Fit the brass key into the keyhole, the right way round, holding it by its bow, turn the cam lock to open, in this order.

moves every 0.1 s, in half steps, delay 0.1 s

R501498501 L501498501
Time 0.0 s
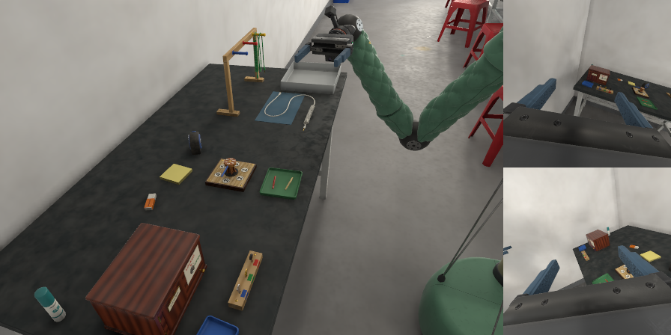C538 R539590481442513419419507559110e645684524 L599604302401507511511501599110e764608238

R503498500496494501500
R503496497490486501500
R502494496484480501500
R502494493480474502500 L504496502
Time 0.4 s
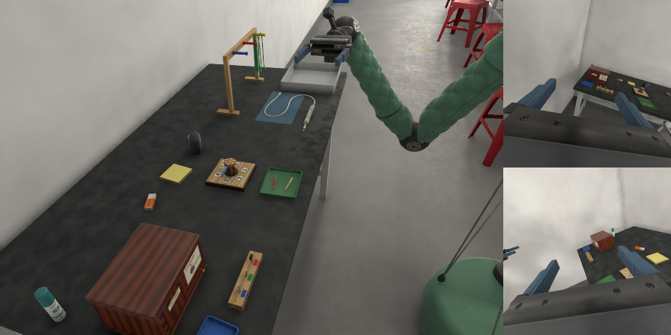C538 R539590480450507414414510551110e643685522 L599604302401507511511501599110e764609238

R503494492477468502500
R503492492476468500500
R503492494475470496500e472504461
R503494494475470493500e472504458
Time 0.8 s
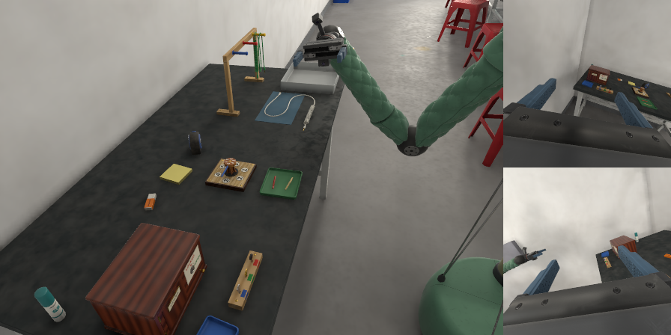C538 R539589478471491405405518527110e639686515 L599604302401507511511501599110e765608238

R502492493475470493500 L501498501
R502492493475472493500
R502492493472474490500
R499494493472474488500
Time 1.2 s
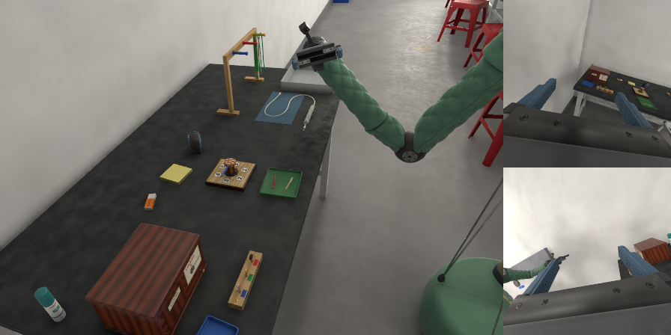C538 R539588476490473404404527503110e635687506 L599604302401507511511501599110e764608238

R497492494474474486500
R497492494474476483500 L503496503
R496494496474480481500
R495494494474480481500
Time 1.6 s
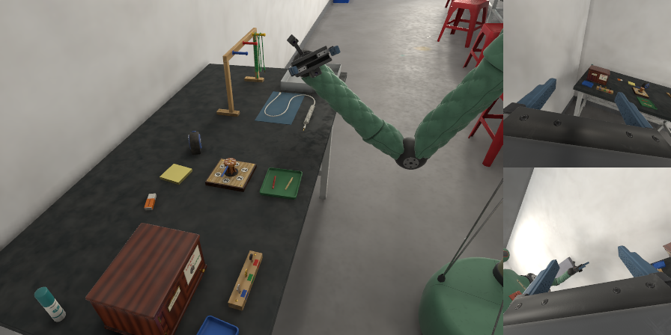C538 R539587475502456410409537480110e633688498 L599604302401507511511501599110e764608238

R493494493474480478500e496508452
R493494493477482475500e500508453
R490496493477484472500e509510459
R489496494477486472495
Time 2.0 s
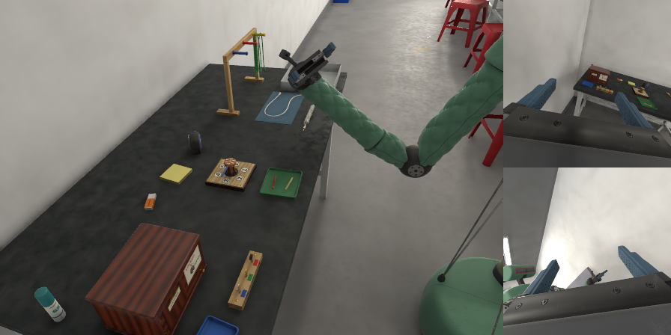C538 R537586473504442419420547463110e633689491 L599604302401507511511501599110e764608238

R488498492479486471500
R488500490477486469490
R486500488479488468500
R486500488481490468495
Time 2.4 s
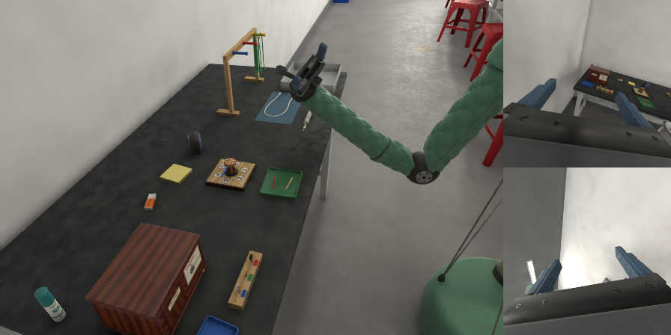C538 R534586470498429429437556446100e637692484 L599604302401507511511501599110e764608238

R486502488483490467500
R485504487483490467495
R484506485483490467500
R482508484484490465495e526508487
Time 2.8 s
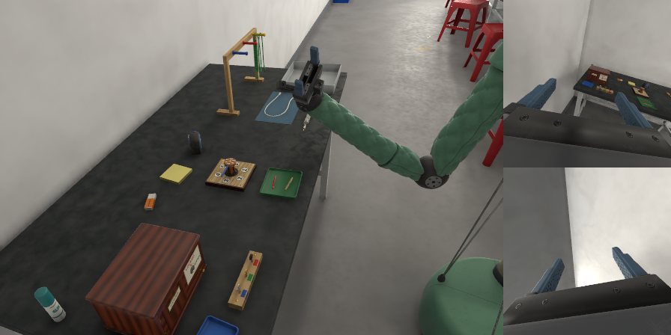C538 R530587466482423439459562434090e645694480 L599604302401507511511501599110e764608238

R481510482486492464500e527508494
R481510479486492464495e527508502
R482512478487492466500e525506512
R481514477487492463495e526504522
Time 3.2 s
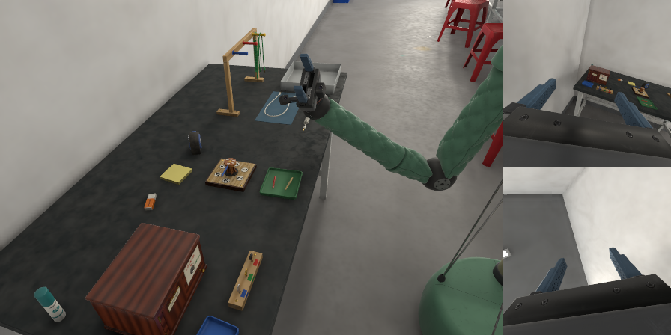C538 R526590461466424444481564425080e651696481 L599604302401507511511501599110e764608238

R480514475490492463500e523502533
R480518472490492463495e519500547
R479520471490494463500
R477524467492494461495
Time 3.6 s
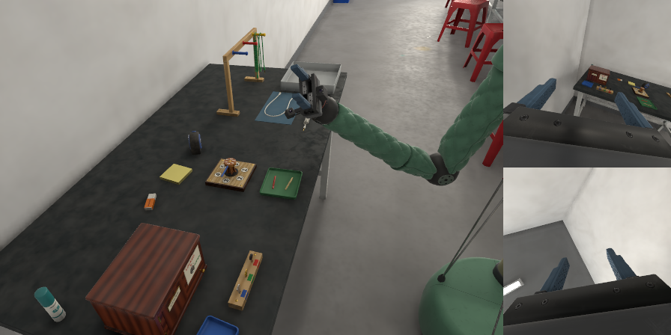C538 R521594454448433447503560420070e656696491 L599604302401507511511501599110e764608238

R477524464494492462500
R478528461497492462495e483462638
R480526467497494467500e474454631
R486522473498496474500e467450620
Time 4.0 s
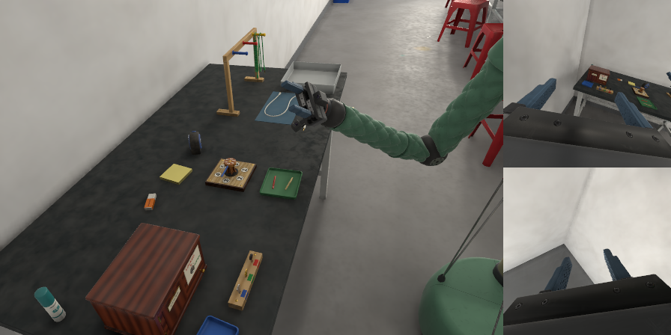C538 R516599445435447446523554419060e654690516 L599604302401507511511501599110e764608238

R490516477501496480500
R491512478501496483500
R491514478501496483495e440402632
R488520475502496482500e433396616
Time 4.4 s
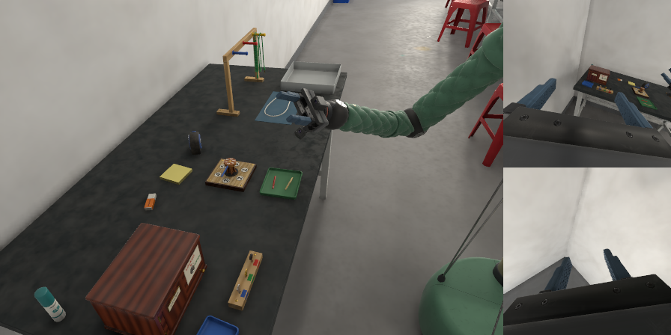C538 R514603440430456444532550420055e644674544 L599604302401507511511501599110e764608238

R486522473502496479500e427394600
R486524473504496478495e429406574
R483528461505494473500e421402559
R479538448508492468495e403388551
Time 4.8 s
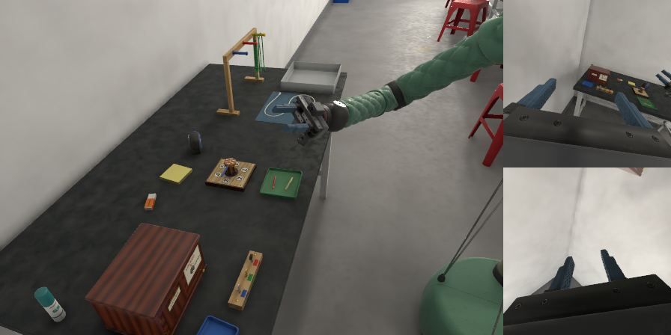C538 R510609432425470441543546422050e629653560 L599604302401507511511501599110e764608238

R475544441513492464500e397390533
R477550440516492464500e405410509 L503498500
R476550435518492464500e407422491
R477550434518492464500e412436478
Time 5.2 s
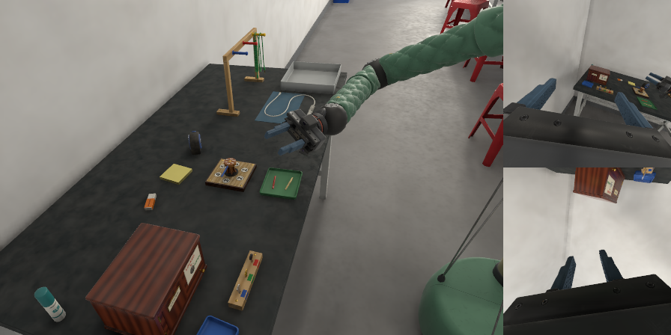C538 R505620419424496435558540429045e609635563 L599604302401507510511501599110e764608238

R479550433520492465500e415446467
R480552434521490467500e421460456
R480552434524490467500e426472446
R480552434525492468500
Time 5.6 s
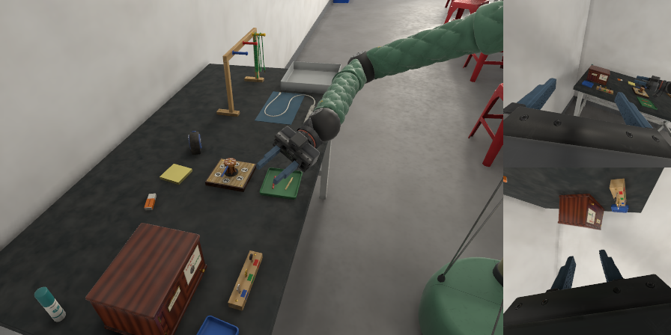C538 R500632404430525433571535439045e594627554 L599604302401507510511501599110e765608238

R483552431525492468500
R481552433524492470500
R483548434522492471500
R484544444519494474500
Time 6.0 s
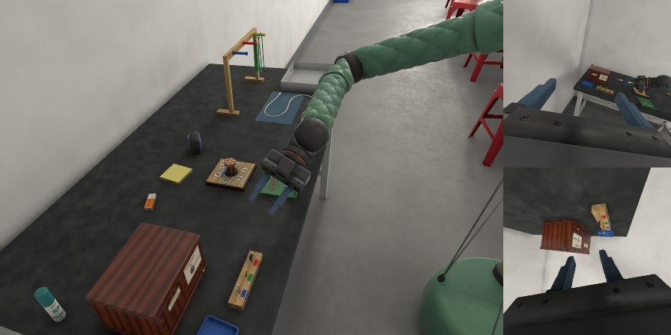C538 R495644389442550436581529449045e579620540 L599604302401507510511501599110e765608238

R488536454517494477500
R492526464513496482500
R494516479509498489500
R498508489
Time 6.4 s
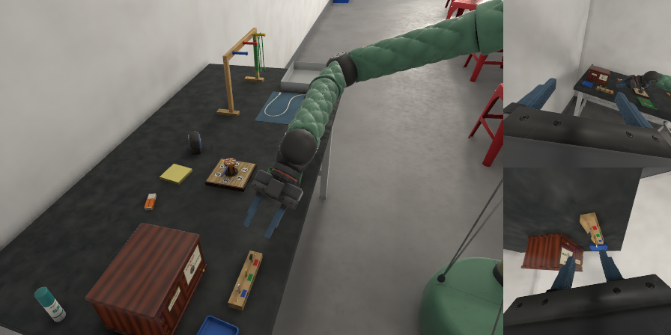C538 R493651381452564440586523455045e571617529 L599604302401507511511501599110e765608238

R500502497500500497500
hold
hold
hold
R501498501
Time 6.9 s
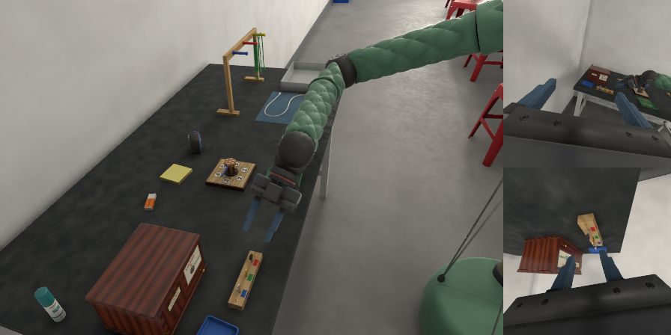C538 R493651380452564440586522455045e571617528 L599604302401507511511501599110e765608238

hold
R501496504
R503494506
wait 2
R500498500501500499477
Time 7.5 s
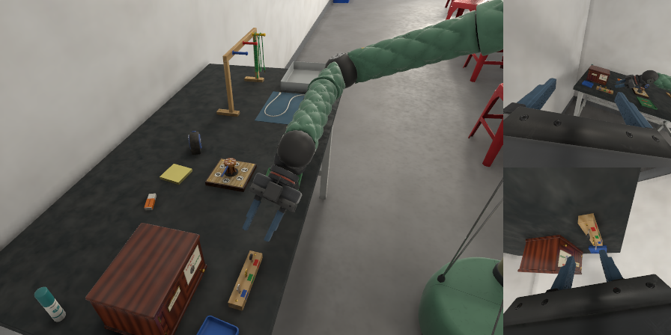C538 R493651380452564440586522455045e571617529 L599604302401507511511501599110e765608238

R497504494503498494500
R495508488506496492500
R491516481511494485500
R487518474514494479500
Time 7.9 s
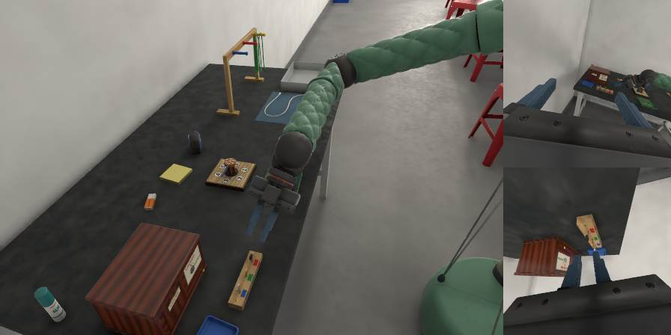C538 R492653378457569442588519457022e568616524 L599604302401507511511501599110e765608238

R487522468515492475500
R487522468515492475500
R486522470515492475500
R487524471515492478500
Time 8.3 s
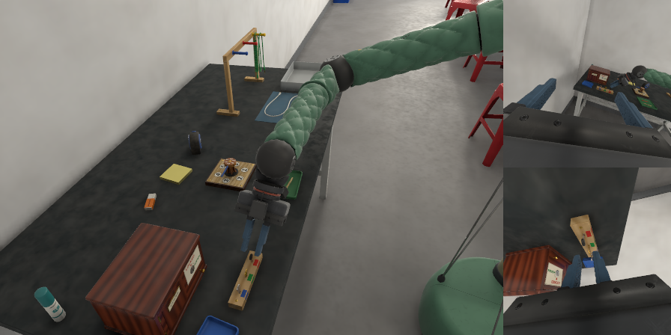C538 R489658371473581448593507464022e562613510 L599604302401507511511501599110e765608238

R491524476511494485500e479494433
R495520483506498492500
R496514493
R500510494
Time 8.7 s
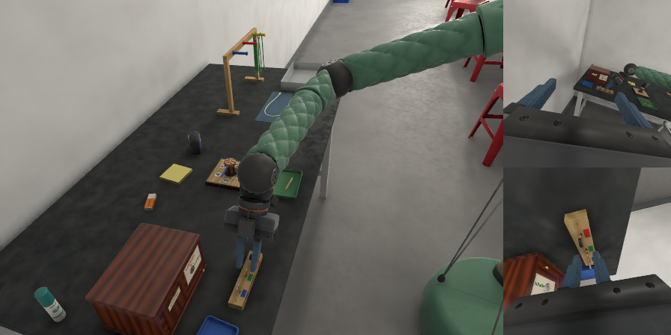C538 R487664366484587454595500467022e559612501 L599604302401507511511501599110e765608238

R500504500500500500500 L503496503
R500500500
hold
R501496501500500500491
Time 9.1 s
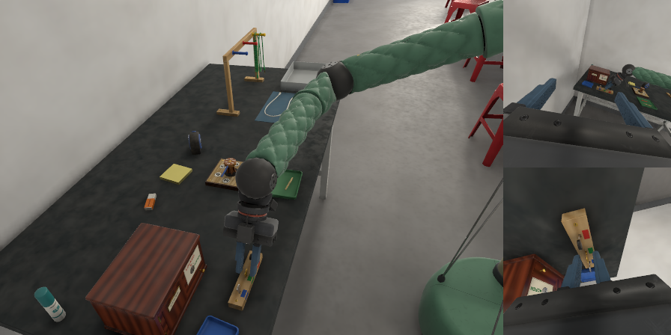C538 R486665365484587454595500468022e559613500 L599604302401507511511501599110e765608238

hold
hold
hold
R501498501500500500487
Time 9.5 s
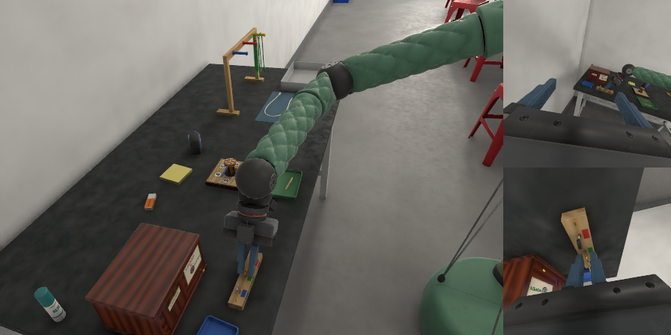C538 R487665365484587454595500468013e559613500 L599604302401507511511501599110e765608238

hold
hold
hold
R503484503
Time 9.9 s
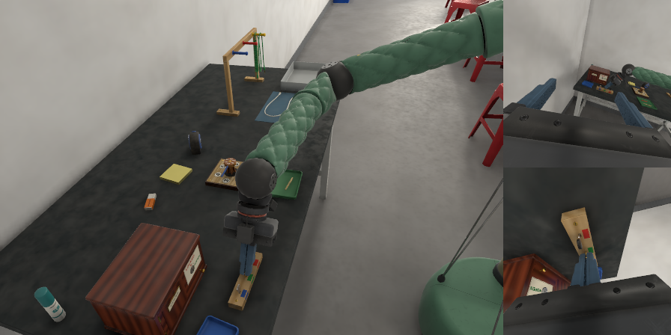C538 R486665365484587454595500468001e559613500 L599604302401507511511501599110e765608238

R501466504
R501446501501496501500
R500438500507494505500
R499458501517488509500
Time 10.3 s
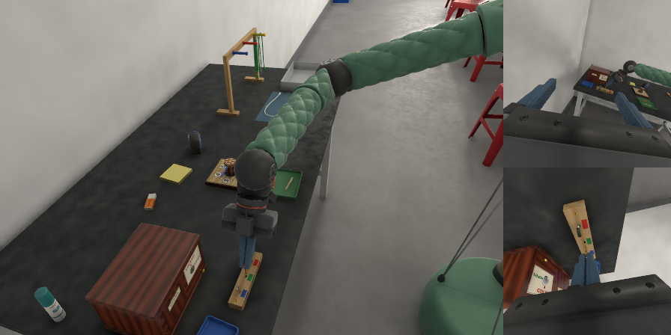C538 R486656365484588456595502470001e558609500 L599604302401507511511501599110e765608238

R496482501524480511500
R494498500528478512500
R494500500529478514500
R497502500529478514500e484470453
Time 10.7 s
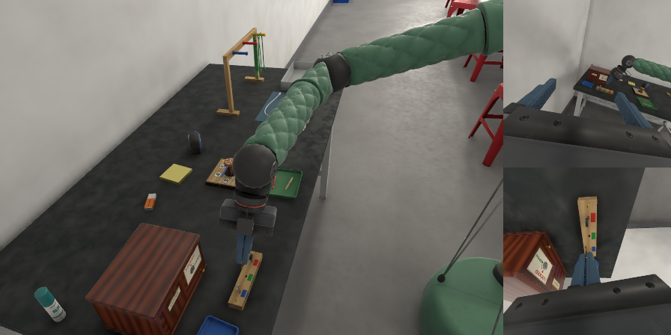C538 R485655365481594470598516486001e555603494 L599604302401507511511501599110e765608238

R497500500529476514500
R497498500529478514500
R496500501529478514500
R494498500528478512500
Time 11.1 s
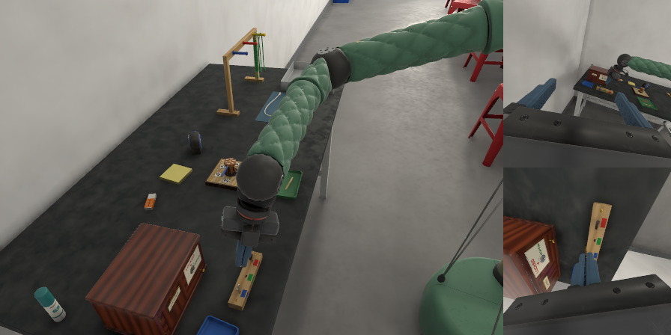C538 R484655364474596487596527508001e552596486 L599604302401507511511501599110e765608238

R494500500528478512500
R494498500528478515500
R496498498528478515500
R494498500528478512500
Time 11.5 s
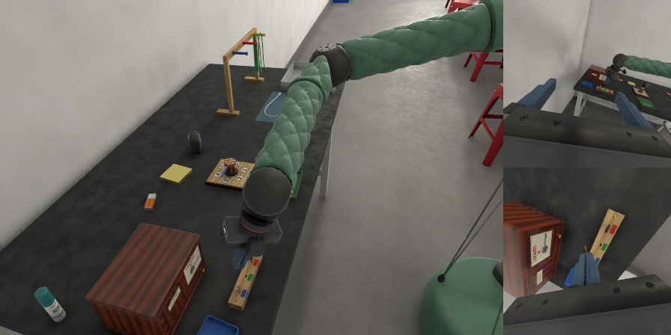C538 R483656363465594502589533530001e551592480 L599604302401507511511501599110e765608238

R493498498529478514500e493478452
R494500497528478515500
R493496498528478515500
R494496500529478514500
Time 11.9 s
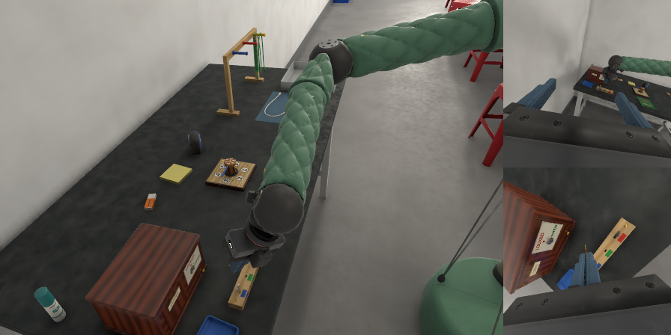C538 R481656363454587514579534552001e549586473 L599604302401507511511501599110e765608238

R494496497528478512500
R493496498528478512500
R494496497529478514500
R493496495528478515500
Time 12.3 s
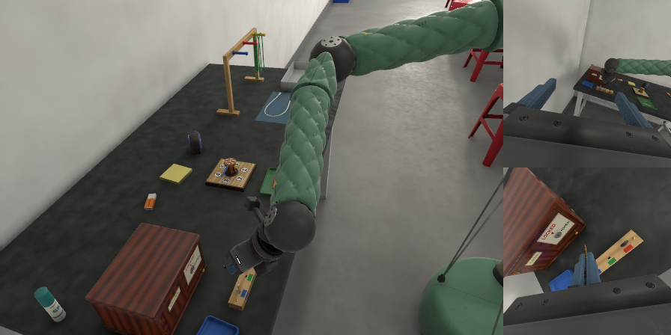C538 R479656361442578523565528570001e549583467 L599604302401507511511501599110e765608238

R493496495528478515500
R493496495529478514500e502488458
R493494495529478514500e502484458
R493494495528478512500
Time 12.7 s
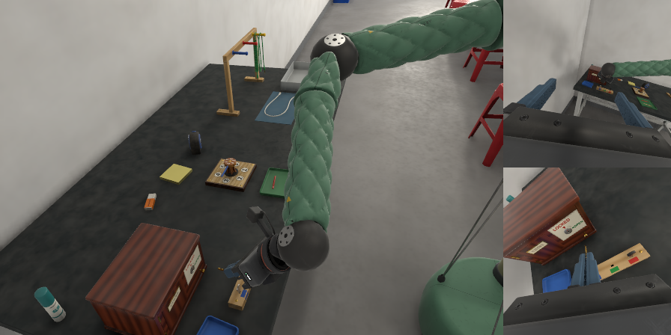C538 R477656360430566527550518585001e549579461 L599604302401507511511501599110e765608238

R496496496528476512500 L503498503
R493496495526478514500
R489496497525480512500
R480498502519486509500
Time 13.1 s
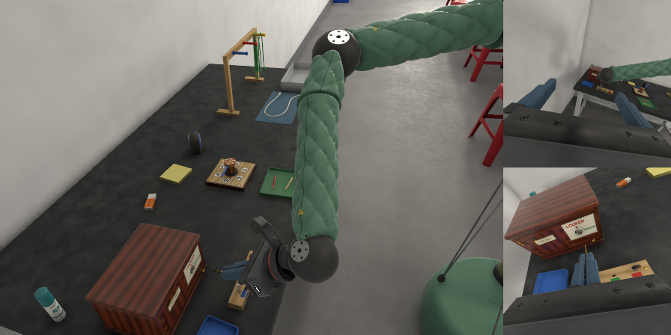C538 R476656358420554527535506593001e549576458 L599604302401507511511501599110e765608238

R470502509511492506500
R471502510503496503500
R480502511
R488500508
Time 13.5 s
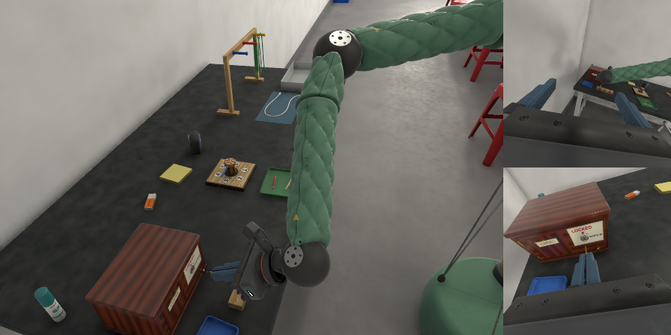C538 R470656359417549526530500595001e549576456 L599604302401507511511501599110e765608238

hold
hold
hold
R500496503
hold
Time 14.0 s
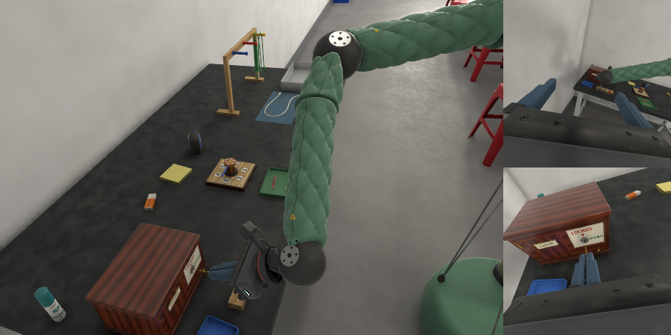C538 R469657360417549526530500595001e549576456 L599604302401507511511501599110e765608238

hold
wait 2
R498500504501500501500
R496502504503500500500
R493500504
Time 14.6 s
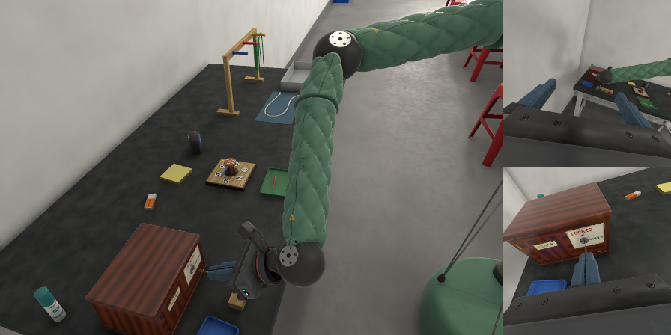C538 R468657360417549527530499595001e550577456 L599604302401507511511501599110e765608238

R491496505
R491496508
R493498507
R496498504
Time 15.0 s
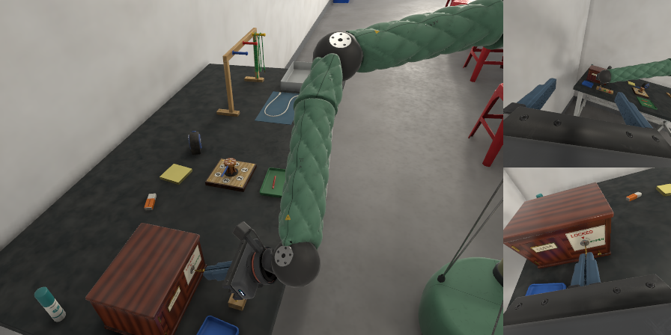C538 R466657361417549527530499595001e549577456 L599604302401507511511501599110e765608238

R497496503
R496496504
R494496505
R493496507
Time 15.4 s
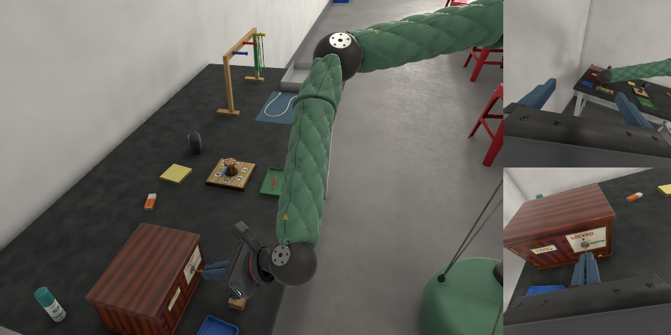C538 R465657361417549527530499595001e550577456 L599604302401507511511501599110e765608238

R490496507
R490498507
R490498507
R488498508e502506479
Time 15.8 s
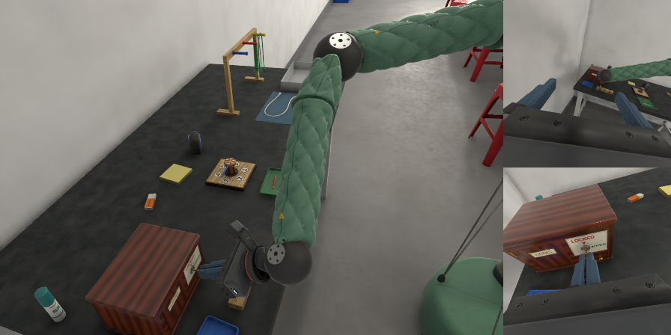C538 R462657362417549527530499595001e550577456 L599604302401507511511501599110e765608238

R490498507
R490498507
R490498507
hold
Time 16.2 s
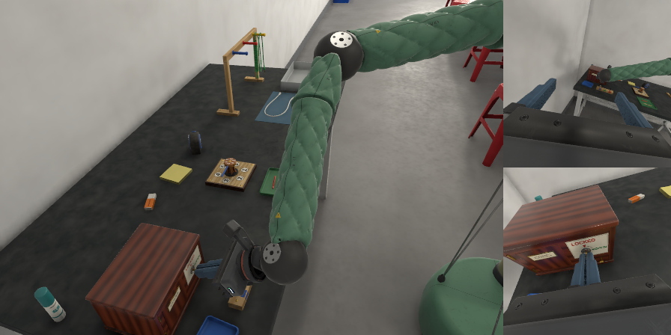C538 R461657362417549527530499595001e550577455 L599604302401507511511501599110e764608238

hold
hold
hold
R500498503493500504507
R501498504484500506500
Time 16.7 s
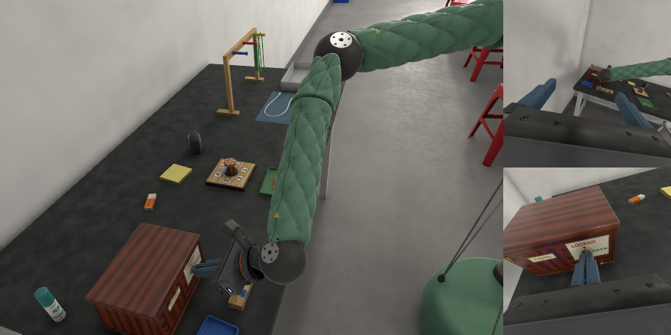C538 R460657362417549526530500595001e550577456 L599604302401507511511501599110e764608238

R501498504476500509500
R501498504470500509500
R500498503466500510500
R500498503464500511500
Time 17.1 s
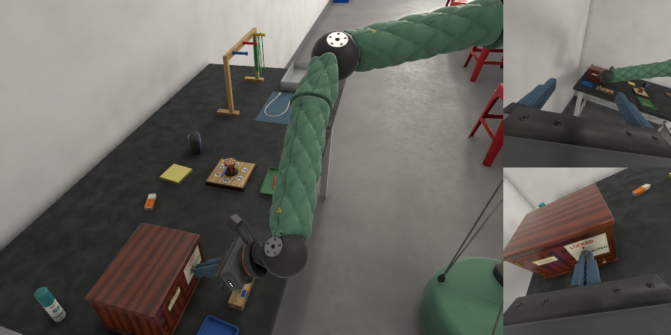C538 R460657362414548517529520594002e549579463 L599604302401507511511501599110e765608238

R500498503467500511500
R501498501467502511500
R501498501466502510500
R501498501466500510500e504528516
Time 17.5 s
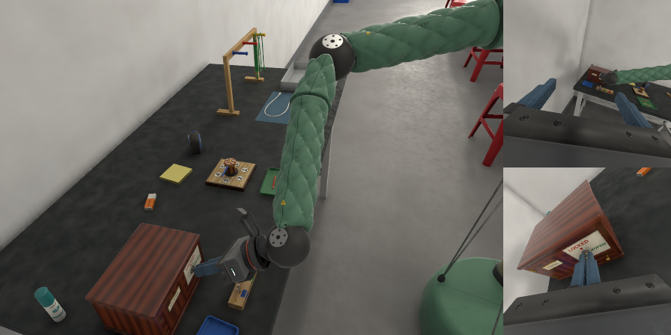C538 R460657362410543506527545585002e549584470 L599604302401507511511501599110e765608238

R501498501466500510500
R500498503464500508500
R500498503463502504500
R500498503465502500500
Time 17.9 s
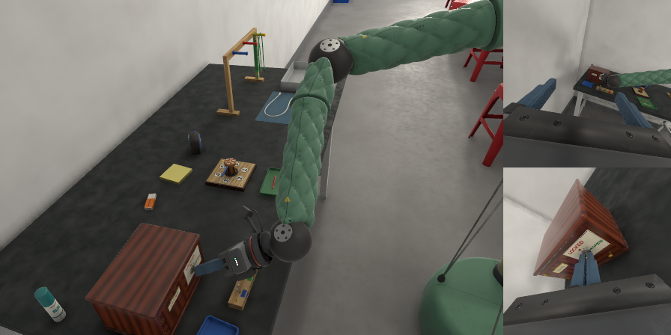C538 R460657362407537495523567571002e550589477 L599604302401507511511501599110e765608238

R501498501465502497500e505526512
R501498501463502496500
R501498501463504496500
R500498503465506494500
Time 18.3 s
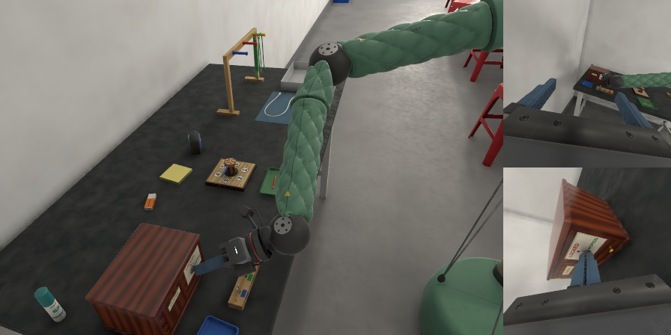C538 R460657362408537487526582551002e551594483 L599604302401507511511501599110e765608238

R501498501465506494507
R501498501463506493500
R503498503465508494500e507528502
R503498503465508494500
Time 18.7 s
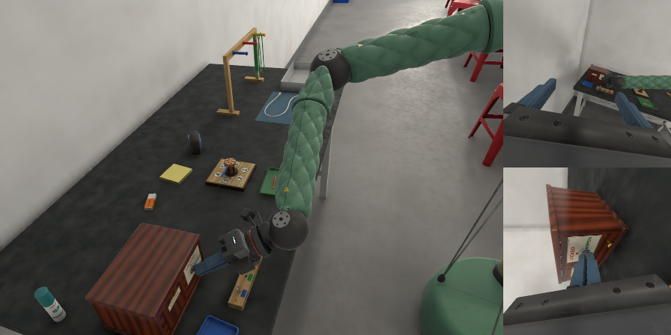C538 R460657362409537482530590530003e553598486 L599604302401507511511501599110e765608238

R503498503466510496507
R503498503465512497500
R503498503465512500500
R501498501467510500507
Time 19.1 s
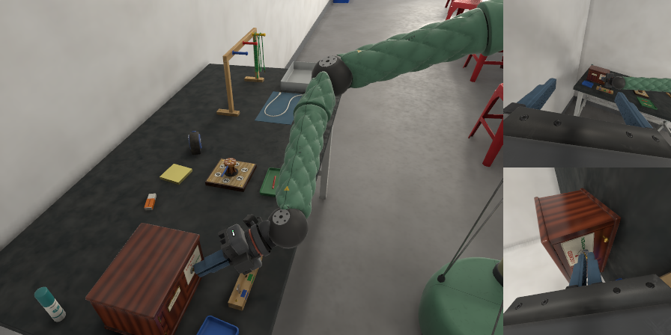C538 R460657362408534479534594500005e555607489 L599604302401507511511501599110e765608238

R503498500475508499500
R504498502483506499500e504518483
R503498503492504500500
R501498501
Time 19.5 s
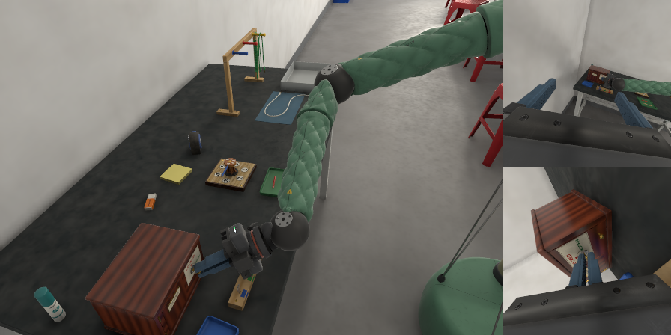C538 R461657362407530479534593483006e557610489 L599604302401507511511501599110e765608238

hold
hold
R501498501499500499515
hold
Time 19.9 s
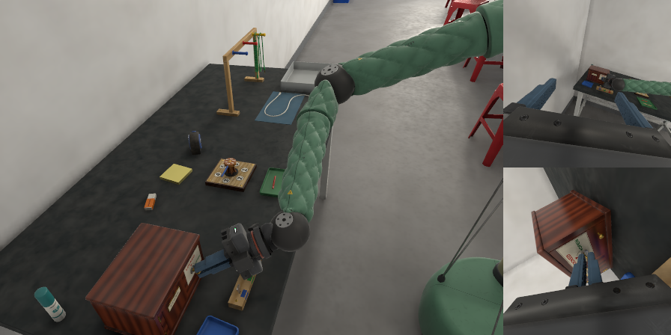C538 R461657362407530479534592482007e557611489 L599604302401507511511501599110e765608238

hold
hold
R504492504500500497504
R511488506503500492500
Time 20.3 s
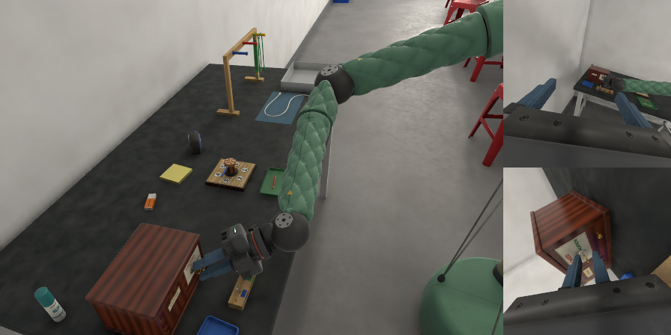C538 R461657362407531479535592482025e557611489 L599604302401507511511501599110e765608238

R524478508505500485503
R538464509504500478500
R545446510504500478506e489458515
R546430512504500480500e489454518
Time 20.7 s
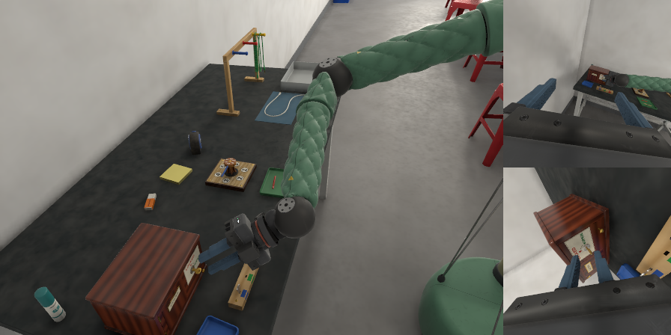C538 R468650363413544480547587485034e555604493 L599604302401507511511501599110e765608238

R542426510504500483505e490456512
R536432510503500486500
R529446508503500489500
R521462505500500492500
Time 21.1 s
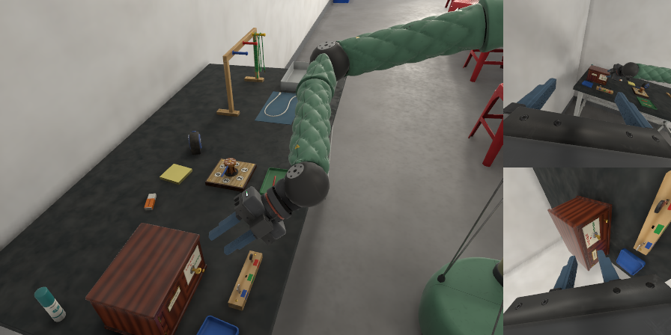C538 R475637365417553481555582487039e554596497 L599604302401507511511501599110e765608238

R513478505500500494500
hold
R501494504
hold
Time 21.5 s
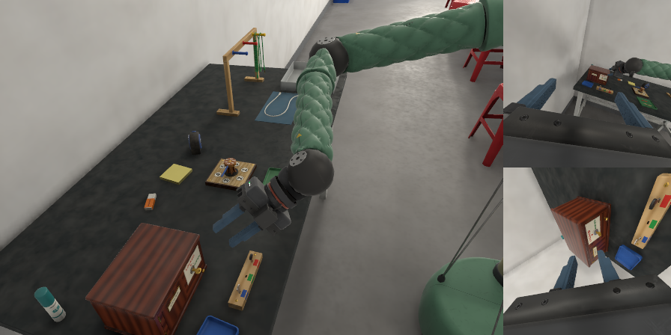C538 R477634366419556481558580488039e553594498 L599604302401507511511501599110e765608238

hold
hold
hold
hold
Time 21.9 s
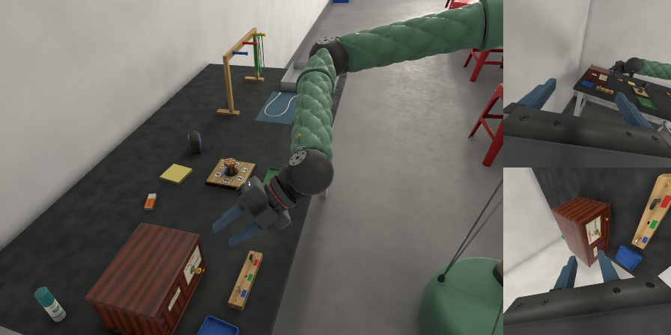C538 R477634366419556481558580488039e553594499 L599604302401507511511501599110e765608238

hold
hold
hold
hold
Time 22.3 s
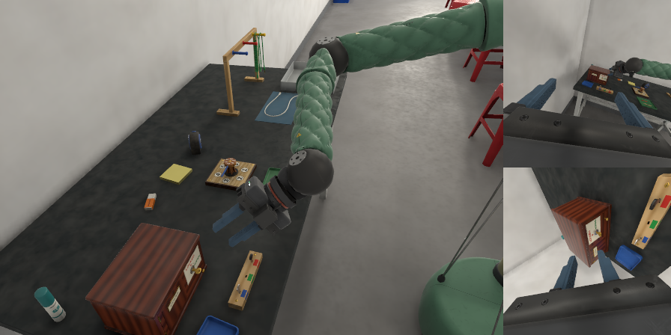C538 R477634366419556481558580488039e553594499 L599604302401507511511501599110e765608238

done
